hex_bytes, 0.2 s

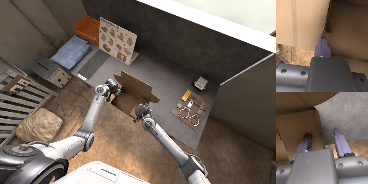R 64 815 177, 19 94 29, 85 -1 -52, 53. L -184 845 303, -5 100 3, 85 6 -53, 0. Base. Camera 1730, 0 93 36, 100 0 0

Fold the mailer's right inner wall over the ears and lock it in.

7B378B8DE8007FA80D831800800800800800800FFF800800800
